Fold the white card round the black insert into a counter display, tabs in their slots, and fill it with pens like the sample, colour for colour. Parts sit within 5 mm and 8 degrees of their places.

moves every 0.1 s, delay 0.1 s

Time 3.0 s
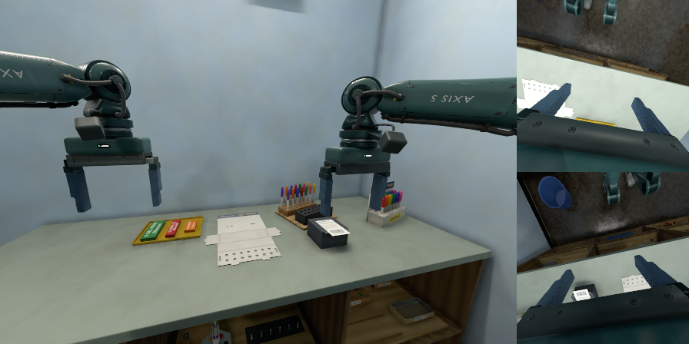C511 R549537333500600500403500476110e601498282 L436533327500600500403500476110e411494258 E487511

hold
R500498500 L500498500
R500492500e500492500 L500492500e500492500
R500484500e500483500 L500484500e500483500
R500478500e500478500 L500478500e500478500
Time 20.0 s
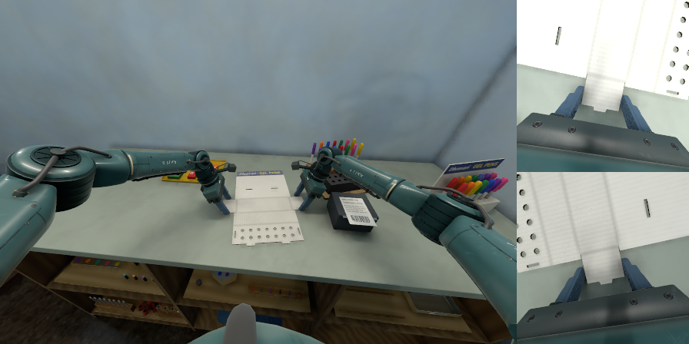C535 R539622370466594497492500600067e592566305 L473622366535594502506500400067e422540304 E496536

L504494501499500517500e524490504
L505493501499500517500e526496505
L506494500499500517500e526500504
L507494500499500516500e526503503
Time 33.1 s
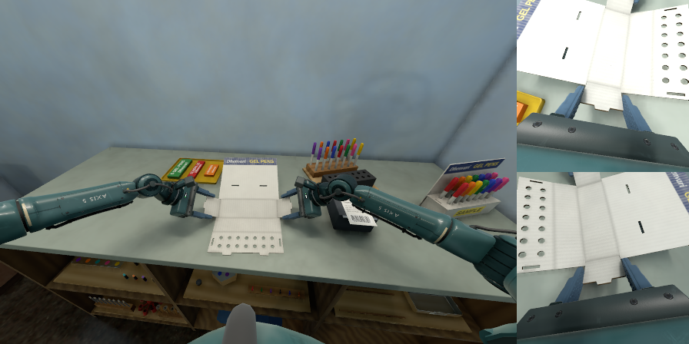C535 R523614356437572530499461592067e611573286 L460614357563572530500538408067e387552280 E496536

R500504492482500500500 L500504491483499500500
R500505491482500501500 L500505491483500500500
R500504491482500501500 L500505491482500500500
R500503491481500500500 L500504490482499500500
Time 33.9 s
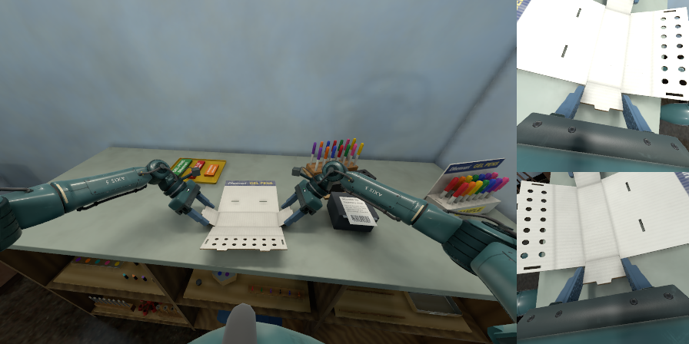C535 R523615348437577487498515599067e603573294 L460616348563577488500484401067e396552289 E496536

R500496490481500500500 L500496488482499500500
R499496490481501500500 L500496489482500500500
R499497490481501500500 L501496490482500500500
R500497490481501500500 L501496490482500500500
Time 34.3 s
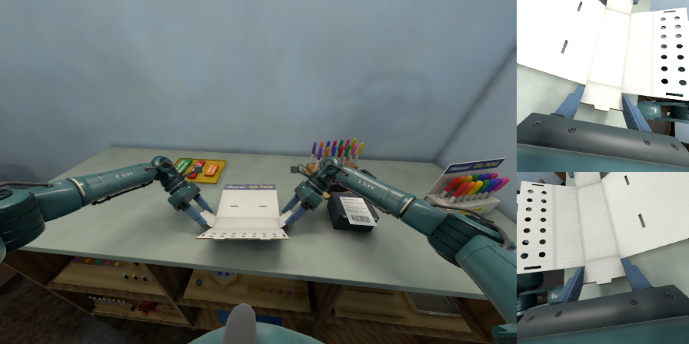C535 R523613343437570467498542591067e599572298 L460614343563571468500458409067e401553293 E496536

R500497490481501500500 L501497489481500500500
R499498491481501500500 L501497490481500500500
R499499492482501500500 L501498490482500500500
R499499493484501500500 L501499491484500500500
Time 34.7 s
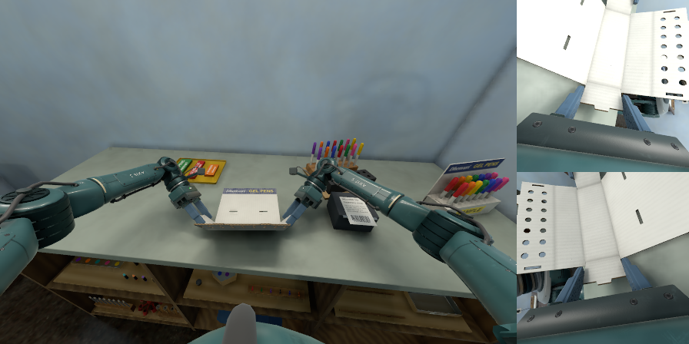C535 R523612339437558449498565576067e593573300 L460612339563559449500435424067e409556297 E496536

R499500498496501500500 L501500497496500500500e506499504
R499502504509501500500 L501502504509500500500
R499502507515501500500 L501502508515500500500
R499502508516500499500 L501502509516500500500
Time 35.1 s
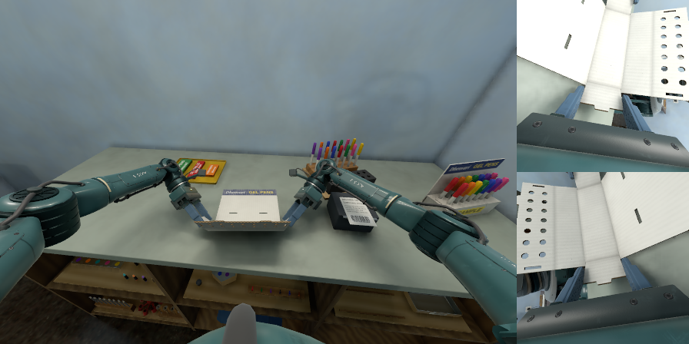C535 R523612339437558449498565576067e592574301 L460613339563559449501435424067e411556298 E496536

R500503509516500499500 L501503509516500499500
R499503509516501500500 L500503509516500499500
R499503509515501500500 L500503509515500500500
R500503509515500500500 L501503509515500500500
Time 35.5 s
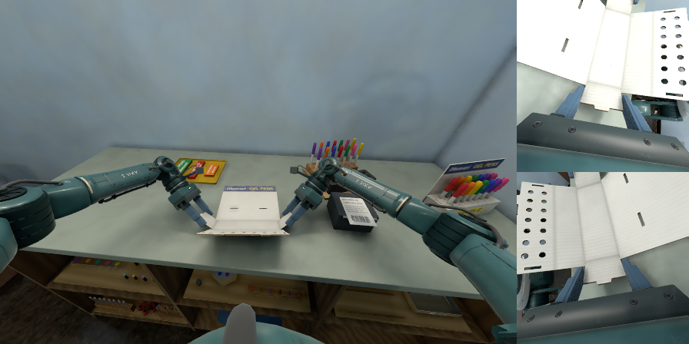C535 R523613343437569464499545589067e597573299 L460614343563570465500455411067e404553295 E496536

R500504509516500500500 L501504509516500499500
R500504509516500500500 L500504509516500499500
R500502509516500500500 L500503510516500500500
R500501509516500500500 L500501510516500500500
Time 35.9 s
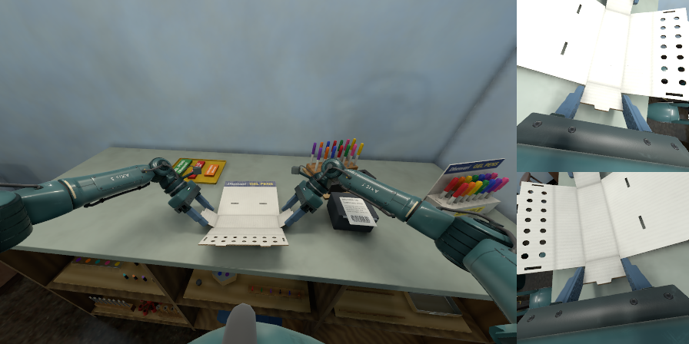C535 R523615347437575482499523597067e601573296 L460616347563576482500477403067e399552291 E496536

R500500510515500500500 L500499510516500500500
R500498509514500500500 L500498509514500500500
R500498505509500500500 L500498506509500499500
hold
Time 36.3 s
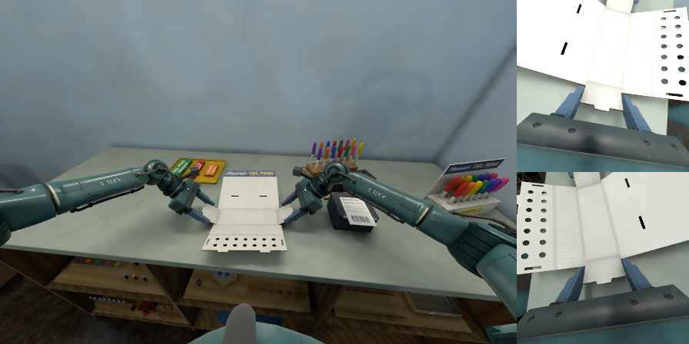C535 R523614351437578499499501600067e605572293 L461615351563578499500499400067e394551287 E496536

L500500501500500500500
R500501500
R500499500 L500499500
R499490500 L500491499
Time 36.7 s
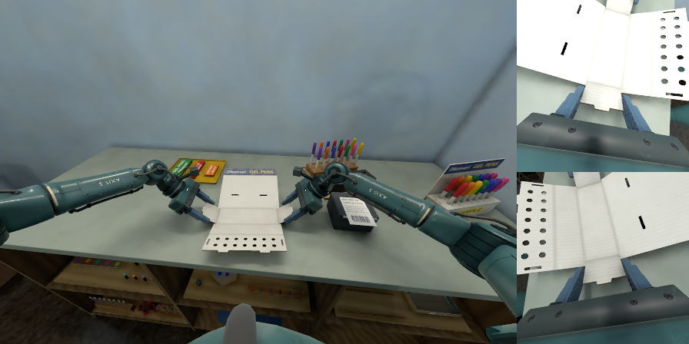C535 R523614351437578500499500600067e605572292 L461615351563578500500500400067e393551287 E496536

R499479500 L500480500
R500469500 L501469500e497482500
R502464499 L503464499
R509464497500501500500 L510464498
